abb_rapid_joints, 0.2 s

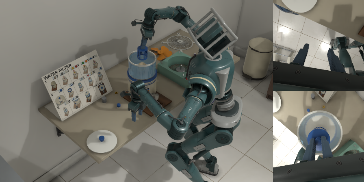R joints 123 12 -82 77 -69 100 -140, 445 9 1118, 18 11 -98, 50 -86 0, 16. L joints 102 87 -85 119 99 -104 18, 339 397 926, 1 -1 -100, -26 -97 0, 50. Torso joints 269. Base. Camera -133 1730 2297, 26 -72 -64, -94 -34 0
T_ROB_R: MoveAbsJ [122.6,12.3,-82.2,77.4,-68.6,100.3,-139.8], vmax, fine, tool0;
T_ROB_R: g_MoveTo 16.3;
T_ROB_L: MoveAbsJ [102.4,87.3,-84.8,118.6,99.2,-104.4,17.5], vmax, fine, tool0;
T_ROB_L: g_MoveTo 49.8;
Set_torso [268.5];
Set_base [0.0,0.0,0.0];

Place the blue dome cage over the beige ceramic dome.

T_ROB_R: MoveAbsJ [119.6,13.9,-83.3,82.6,-70.5,97.2,-137.5], vmax, fine, tool0;
T_ROB_R: g_MoveTo 11.4;
Set_base [0.0,0.2,0.0];
